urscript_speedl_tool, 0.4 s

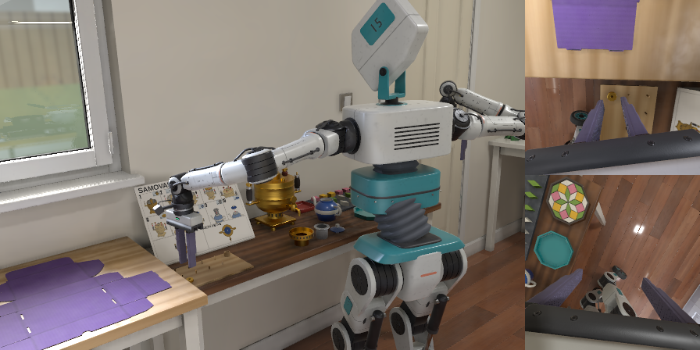R 701 432 1866, 0 100 0, 80 0 -61, 128. L -266 647 1429, 0 100 0, -73 0 69, 36. Base. Camera 730, -1 25 97, 100 4 0

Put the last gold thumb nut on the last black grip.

speedl(in_tool([0.000, 0.000, 0.000, 0.00, 0.00, 0.00]), a=5) # right
rq_move(0) # right
speedl(in_tool([-0.002, 0.000, 0.037, 0.01, 0.00, -0.56]), a=5) # left
rq_move(182) # left
set_base([0.000, 0.000, 0.000])
